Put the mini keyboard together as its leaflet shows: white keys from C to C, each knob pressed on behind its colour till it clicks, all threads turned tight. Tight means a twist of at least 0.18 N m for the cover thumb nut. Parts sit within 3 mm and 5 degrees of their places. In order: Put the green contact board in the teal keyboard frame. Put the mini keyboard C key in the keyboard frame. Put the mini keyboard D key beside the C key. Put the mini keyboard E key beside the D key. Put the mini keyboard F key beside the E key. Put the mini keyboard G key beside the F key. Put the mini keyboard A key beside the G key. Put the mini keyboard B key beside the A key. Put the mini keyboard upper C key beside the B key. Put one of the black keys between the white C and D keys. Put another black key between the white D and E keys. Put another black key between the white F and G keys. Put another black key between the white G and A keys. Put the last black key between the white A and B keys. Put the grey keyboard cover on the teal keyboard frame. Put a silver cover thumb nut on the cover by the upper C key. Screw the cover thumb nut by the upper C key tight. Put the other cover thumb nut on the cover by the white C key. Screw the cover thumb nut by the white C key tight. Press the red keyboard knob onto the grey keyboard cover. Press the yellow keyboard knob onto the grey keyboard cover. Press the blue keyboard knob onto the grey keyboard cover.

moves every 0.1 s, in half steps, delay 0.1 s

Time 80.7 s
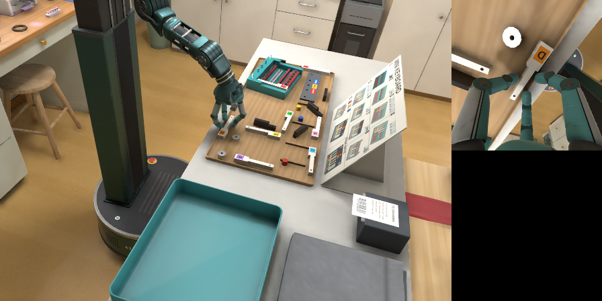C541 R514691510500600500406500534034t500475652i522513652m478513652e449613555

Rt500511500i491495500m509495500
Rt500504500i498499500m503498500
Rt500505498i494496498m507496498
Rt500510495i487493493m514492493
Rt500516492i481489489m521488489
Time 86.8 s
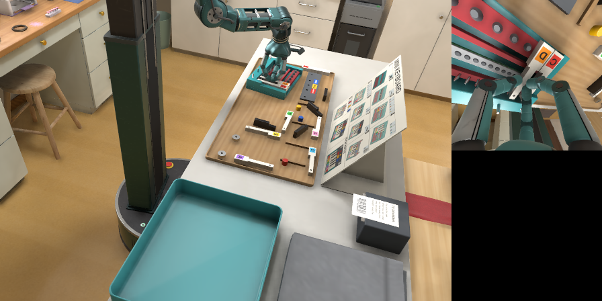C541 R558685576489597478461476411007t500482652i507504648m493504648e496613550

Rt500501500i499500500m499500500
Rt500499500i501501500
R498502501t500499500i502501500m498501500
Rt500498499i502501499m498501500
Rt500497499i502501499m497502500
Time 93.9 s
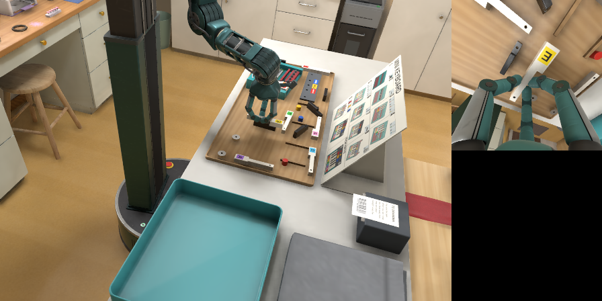C541 R541678503500600499471499404010t500482653i509505650m491505650e492613535

R529496618504506499500t500519491i493489494m506491495
R528500621503508497500t500519490i493489494m506490495
R528500621503508497500i493489494m506490495
R528500621504506499500i494489494m505490495
R530500620504506499500i494489494m505490495
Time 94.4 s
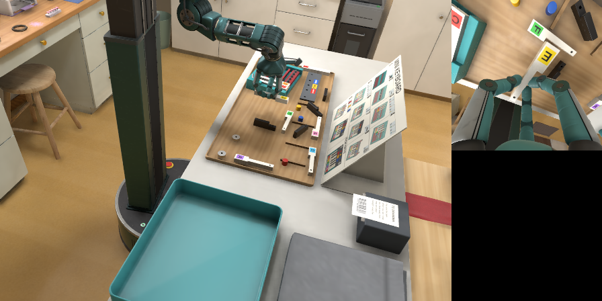C541 R550675537500600501464501407010t500482653i509505650m491505650e482614545

R530502620505508496500i494488494m504490496
R530502620505508496500i494488494m504490496
R529502618505506496500i495488494m504490496
R528502608505506496500t500519489i495488494m503490496
R523506595504506499500i495488494m503490496
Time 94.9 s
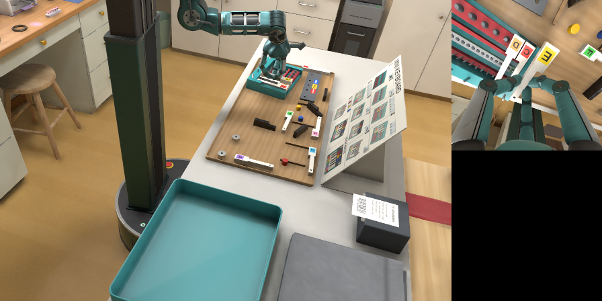C541 R557675569502600503459504409010t500482653i509505650m491505650e484614546

R517518566t500520489i496488494m503490496
R509528536503502497500t500517492i487493491m513492491
R504520515
hold
hold
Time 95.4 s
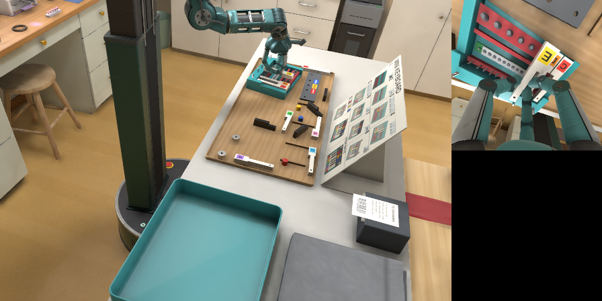C541 R560679582503600505457505410009t500482652i509505649m491505649e488614547

hold
R499510498501500502500
R499518498
R500518500
R500514500
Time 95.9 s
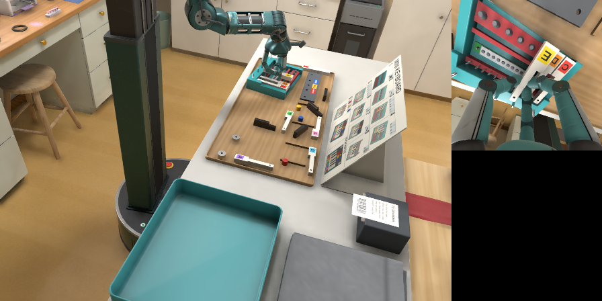C541 R560682582502600506456506410009t500481653i508505649m492505649e488614547

R500510500
R500506500
R500504500
hold
hold
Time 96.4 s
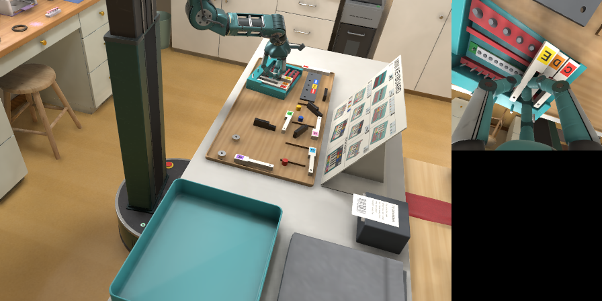C541 R560684582502600506456506410009t500481653i508505649m492505649e489614547

hold
Rt500516492i490494494m510494493
Rt500508496i498499499m502499498
Rt500499499i508505503m492505503
Rt500496500i511507504m489507504
Ri512507504m488507504
hold
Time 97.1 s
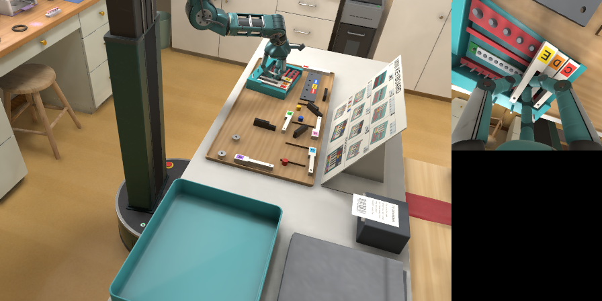C541 R560684582502600506456506410023t500478652i516509652m484509652e489614547

Ri502501501m497502501
Ri501501500
Rm498501501
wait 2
R499478493499498498500t500498499i503502500m495503500
R501456482499490498500t500498500m494503501
R507458448496464498500i502501500m497502500
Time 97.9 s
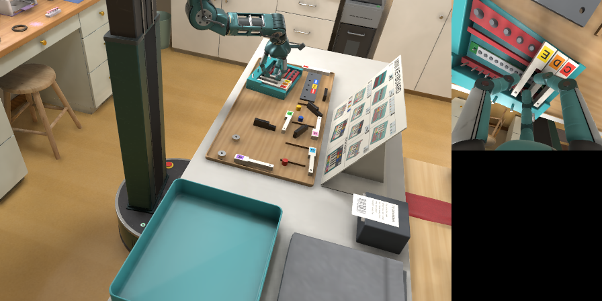C541 R560681581503600505458506409033t500476652i521512652m478513653e488614547

R511474412489438499500m501500500
R514486391484424500500
R517496384484420500500
R518500382482418494500
R518498382479420486500
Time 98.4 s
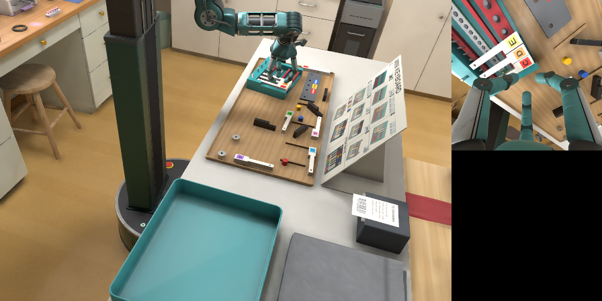C541 R563676558504600498511497401035t500475653i522513652m478513653e497613545

R526496386478424482500
R536496389476426480500
R542498389476430486500
R540504390478434495500
R520516407488440510500
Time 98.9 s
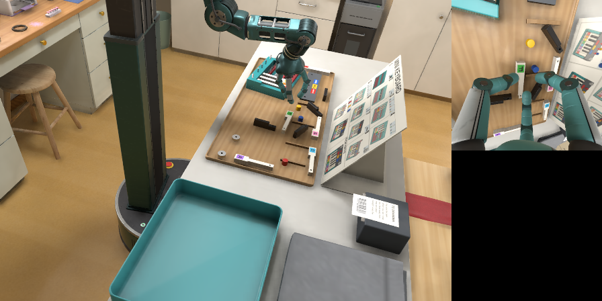C541 R572675524526596488574472439034t500475653i522513652m478513653e509609537

R493528431496450521500
R474528467501472517500
R468524498502490512500
R478514508
hold
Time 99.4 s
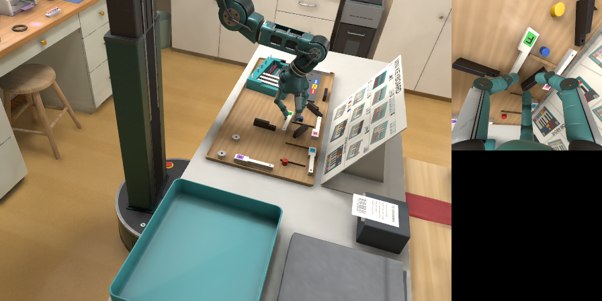C541 R569682513517598494592482465034t500475653i522513652m478513653e515607533

hold
hold
hold
hold
R498500504499502498500
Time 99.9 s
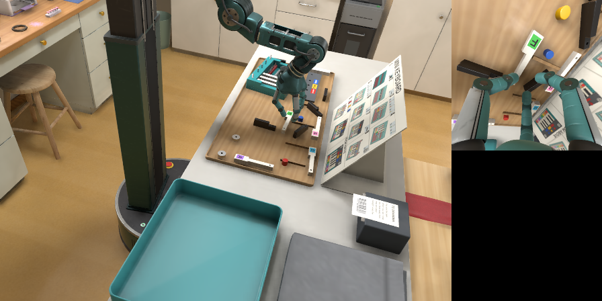C541 R568682513517598494592482465034t500475653i522513652m478513653e515607533

R498504507500502500500
R501516504503502510500
R504530499509502521500
R503536497508500519500
R502536499503500510500
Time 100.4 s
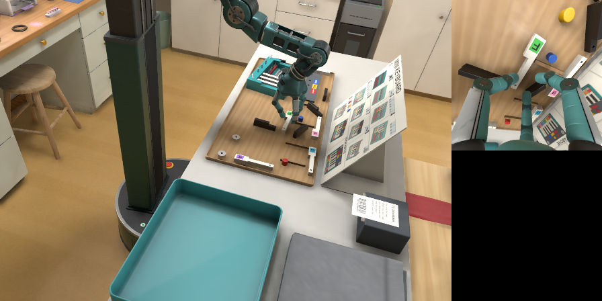C541 R568686514508600497592492463034t500475653i522513652m478513653e525601529

R500530500
R498520501
R498510501
hold
hold
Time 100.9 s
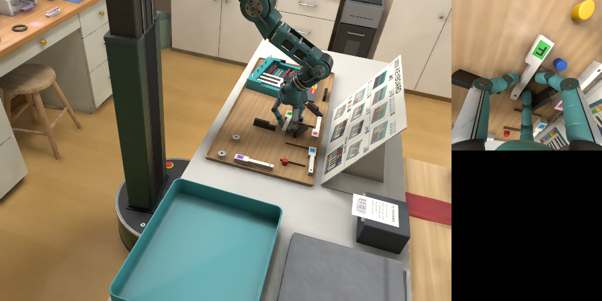C541 R568692514505600498593495463034t500475653i522513652m478513653e531596527

hold
Rt500501500m501500500
Rt500507500i495497500m506497500
Rt500511500i490494500m510494500
Rt500504498i495497498m505497498
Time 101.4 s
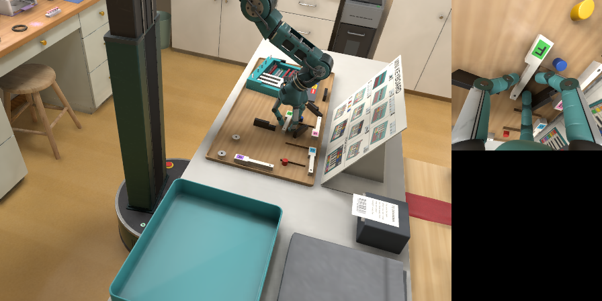C541 R568692514505600498593495463028t500479653i520512653m481511653e531597527

R500502500t500509496i489494495m511493494
Rt500514493i484491491m516491490
Rt500516493i484490491m517490491
Rt500516492i488492493m513492493
Ri492494495m509494495
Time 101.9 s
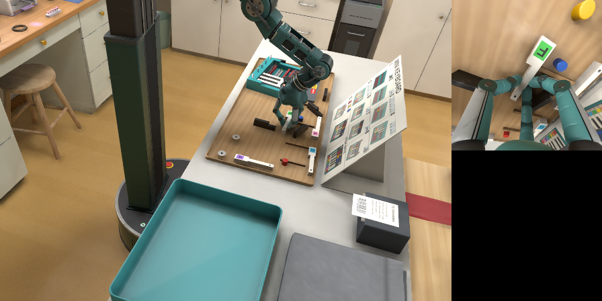C541 R568693514505600498593495463010t500482652i509505649m491505649e531596527

Ri492494496m508494495
R500500500i493494496m508493495
Ri493493495m508493494
Ri493493495m508492495
R500494500i494492495m507492495
R500484500i494492495m507492495
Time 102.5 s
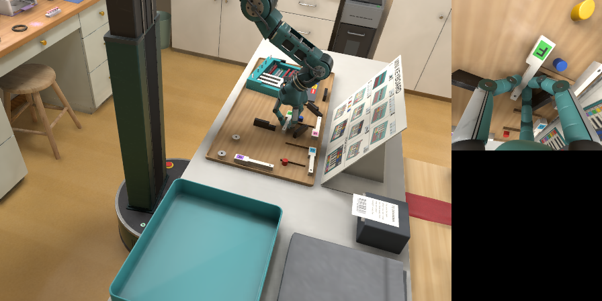C541 R568692514505600498593495463010t500482652i509505649m491505649e530597527

R500472500499500496500i494492495m506491495
R497462500497500490500t500518491i495491495m506491495
R495456504495500484500i495491495m506490495
R494456512493506475500i495491495m505490495
R495456522492512468500i496490495m505490495
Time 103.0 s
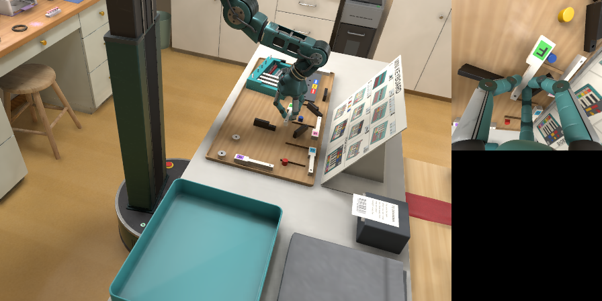C541 R568682514517598494590482461010t500482652i509505649m491505649e514607534

R495456525492514465500t500518490i496490495m505490495
R494462541497526471500i496490495m504489495
R493474577513550484500i497490496m504489496
R493486609528568500500i497490496m504489496
R493496619535574518500i497490496m503489496
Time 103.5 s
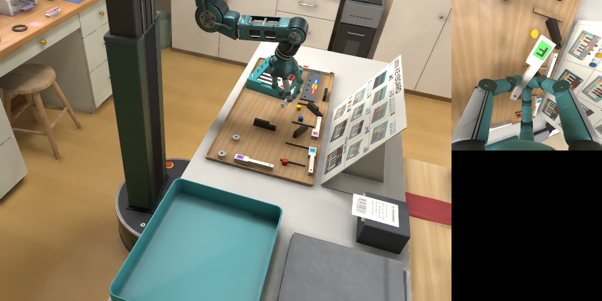C541 R566673531531594489565470430010t500482652i509505649m491505649e496613542

R494502620534576526500t500516492i488493492m513493491
R493506622529578526500
R491508623522578521500
R490508624515580519500
R489506620511578514500
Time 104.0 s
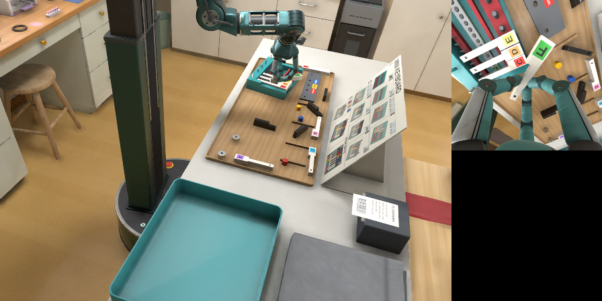C541 R563674565504600497502497400009t500481652i509505648m492505649e496613546

R490506611509572508500
R493512590507560502500
R497522559504540499500
R498526530503520497500
R499516511500508497500
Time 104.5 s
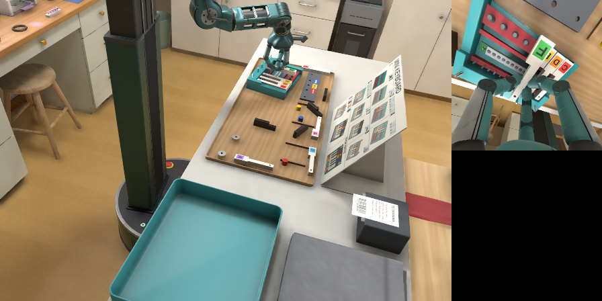C541 R561678585500600500458500409009t500481652i509505648m492505649e492613548

hold
R500500500502500499500
hold
hold
R500510497504500499500
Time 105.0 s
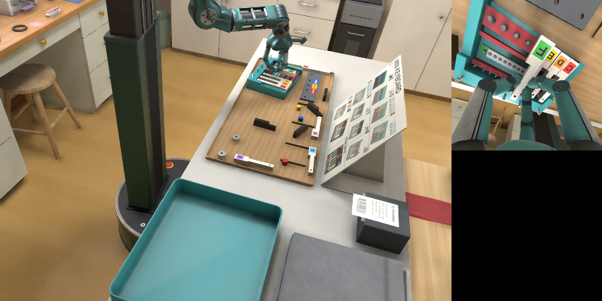C541 R561679586501600501456501410009t500481652i509505648m492505649e491614548

R499518496507498499500
R497518497504498499500
R500514500
R500512500
R500508500
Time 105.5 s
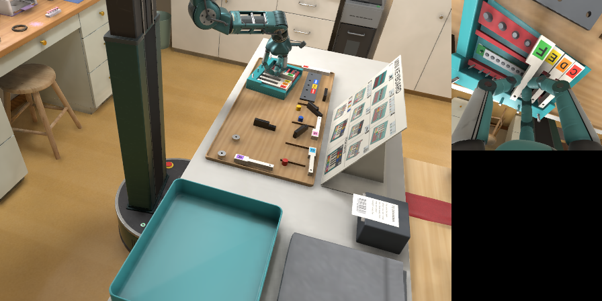C541 R561683585501600504457504410009t500481652i509505648m492505649e491614548

hold
hold
hold
Rt500509497i495497497m506496497
Rt500499500i499500500m501500500
Ri501501500m499501500
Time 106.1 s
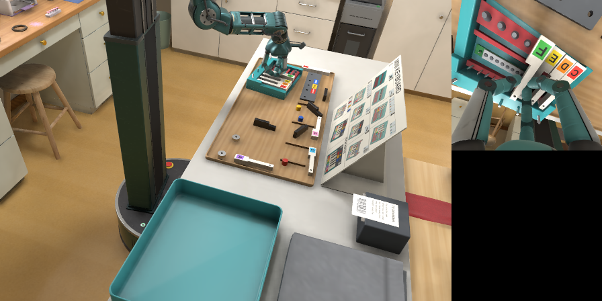C541 R561684585501600504457504410010t500480653i509505648m492505649e491614548

Rt500499499i502501500m498501500
Rt500499499i502501500m497501500
Rt500499499i503501500m497502500
Rt500499500
hold
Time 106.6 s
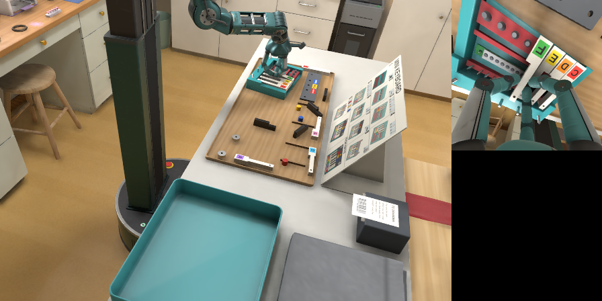C541 R561684585501600504457504410016t500478652i512507649m488507649e491614548

Ri504502502m496502502
Ri506503503m494503503
Ri506503503m494503503
Ri506503502m494503502
Ri505503502m495503502
R499490498t500498500i508505502m492505502
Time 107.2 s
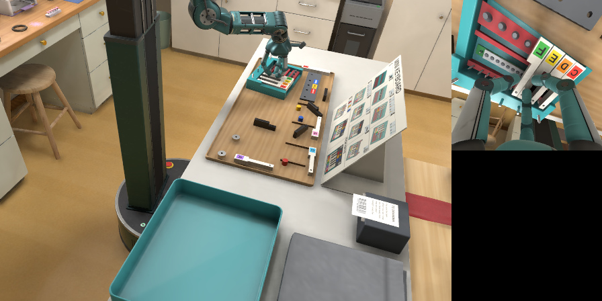C541 R561684585502600504457504410025t500477652i517510651m483510651e491614548

R498470494500502500500i508505502m492505502
R495460471500510500500i504502501m496502501
R484466433497522503500i500500501m501500500
R481478410496528501500i498499500
R481492407496528501500
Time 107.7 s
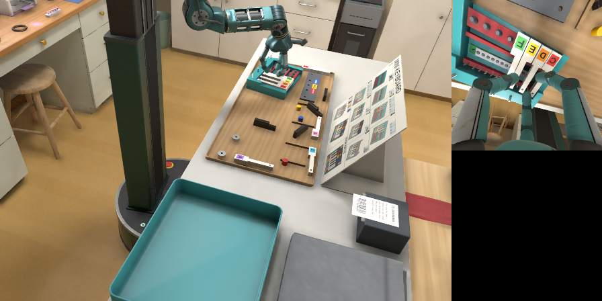C541 R559676573502600503445503417035t500475652i523513653m477513653e483614545

R484500420495524504500
R491500441495520504500
R494500464497512503500
R497502484
hold
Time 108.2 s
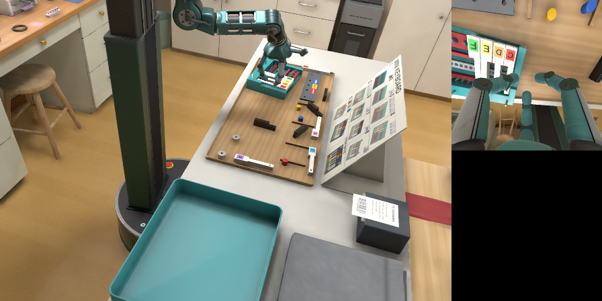C541 R556676559499600500433500426034t500475652i522513653m478513652e478614545

R500500500499500498500
hold
hold
B504500500
B515500500
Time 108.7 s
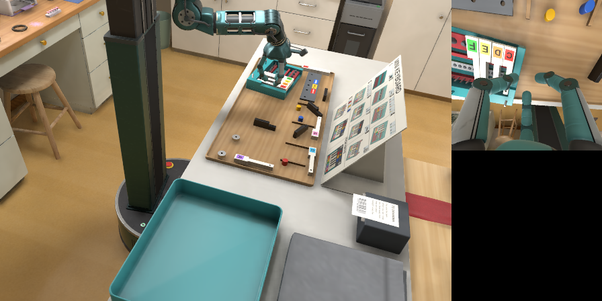C541 R556675559500600500433500426034t500475652i522513653m478513652e479614545

B530500500
B543500501
B552500502
B556500502
B554500501
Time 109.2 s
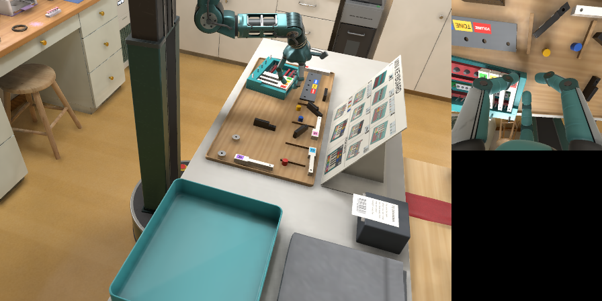C541 R580676554500600500433500426034t500475652i522513653m478513652e502614541

B545500500
B533500500
B518500500
hold
hold
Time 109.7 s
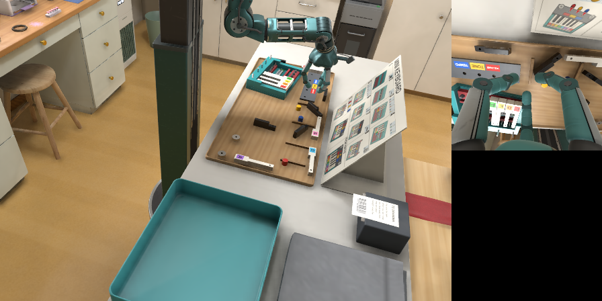C541 R595676552500600500433500426034t500475652i522513653m478513652e517614539

hold
hold
hold
hold
hold
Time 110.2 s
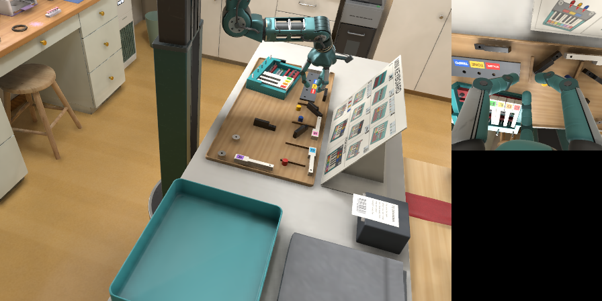C541 R595676552500600500433500426034t500475652i522513653m478513652e517614539

hold
hold
R495500475500482500500
R493500444499462498500
R490500415496444495500
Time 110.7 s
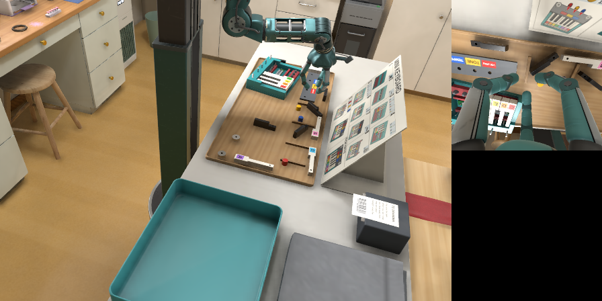C541 R594676548500600500440500420034t500475652i522513653m478513652e517614539

R485500396492428491500
R482498386487420487500
R481498381479418486500
R481496384470420485500
R482494386463424486500
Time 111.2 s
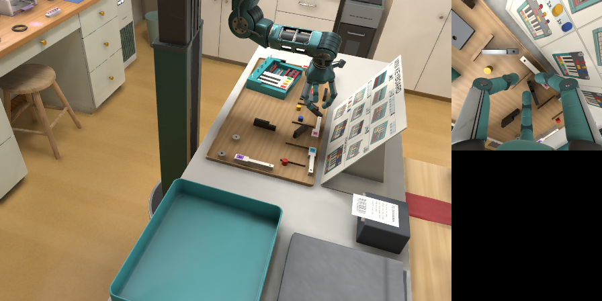C541 R590675515518598491513488402034t500475652i522513653m478513652e525614536

R487494385458426490500
R493494383455428495500
R501496381461432506500
R504498378467434516500
R497502379479434528500
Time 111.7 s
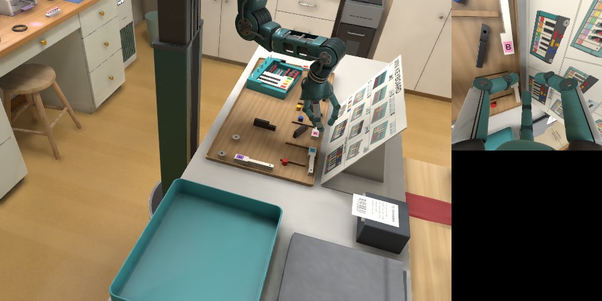C541 R589673486532592477564461434034t500475652i522513653m478513652e529613531

R491506387490434539500
R489512416504448540500
R490518449517466537500
R489520470519476533500
R487526493516486526500
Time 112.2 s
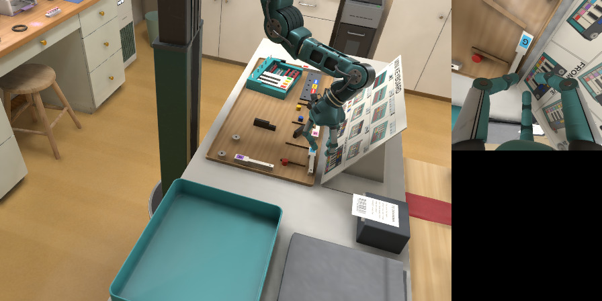C541 R585677464510599492596488473034t500475652i522513653m478513652e548605511

R488528507511494517500
R492516509506498508500
R497504503
hold
hold
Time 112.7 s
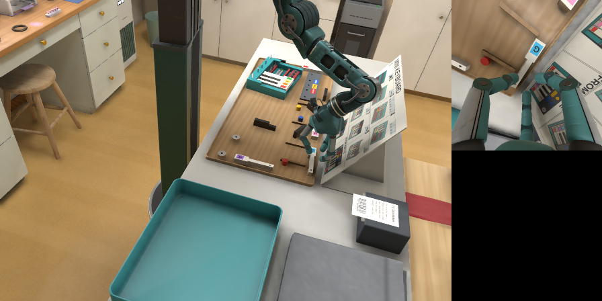C541 R583682465500600500597500477034t500475652i522513653m478513652e557598503

R496514501495502497500
R493530503492504493500
R494536505
R498536501497502497500
R502528499
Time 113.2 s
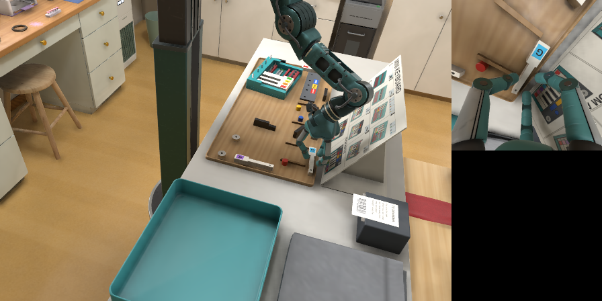C541 R582689465504600496597496475034t500475652i522513653m478513652e556598504

R500518500500500500500
R500508500
hold
hold
Rt500503500i498499500m502499500
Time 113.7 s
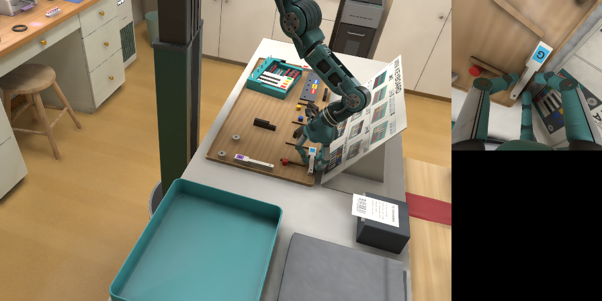C541 R582691465504600496597495475034t500475652i521512652m478513652e558596502

Rt500508500i493496500m507496500
Rt500502499i498499499m502499499
Rt500506497i491495496m509495496
Rt500512495i485491492m516491492
Rt500516494i481489490m520489490
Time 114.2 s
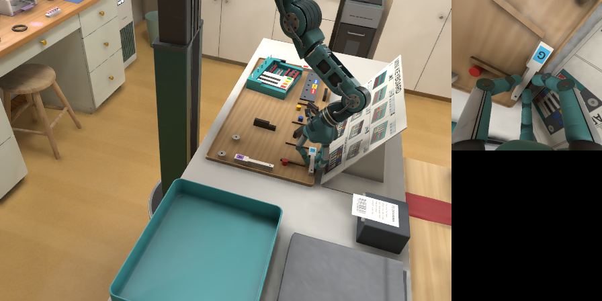C541 R582692465504600496597495475018t500482651i515508650m485509650e558596502

hold
Rt500515493i490494495m511494494
Rt500515493m509495494
hold
Rm508494494
R500500500
R500484500497500497500t500516492i492494494m508494494
R498464501495500497500i492494495m508494495
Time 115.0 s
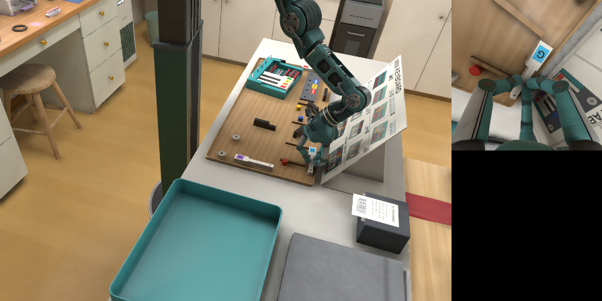C541 R582691465504600496597495475008t500482652i508504648m492505648e556598504

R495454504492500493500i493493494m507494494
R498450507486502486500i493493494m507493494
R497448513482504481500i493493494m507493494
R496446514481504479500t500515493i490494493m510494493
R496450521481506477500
